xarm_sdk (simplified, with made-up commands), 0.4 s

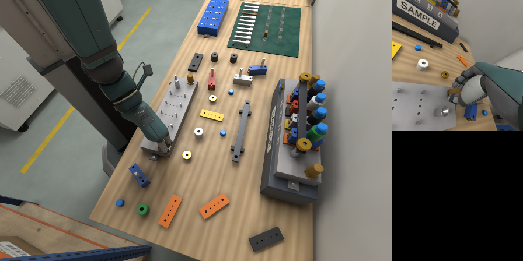R 431 -23 65, -3 2 -100, 99 -13 -3, 20, tips 15 29 125, 21 63 126, 4 65 125. Base. Camera 679 -115 524, -37 34 -86, 73 68 -5
arm.set_servo_cartesian([431.0, -22.7, 64.7, -178.3, -0.9, 82.8])
arm.set_gripper_position(177)
arm.move_thumb(15.2, 28.8, 125.0)
arm.move_index(21.1, 63.0, 125.7)
arm.move_middle(3.8, 64.7, 125.1)
base.move(0.0, 0.0, 0.0)

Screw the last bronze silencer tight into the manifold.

arm.set_servo_cartesian([431.1, -22.7, 64.7, -178.3, -1.0, 82.8])
arm.set_gripper_position(664)
arm.move_thumb(15.2, 1.4, 124.0)
arm.move_index(21.2, 91.6, 125.7)
arm.move_middle(3.7, 91.4, 125.3)
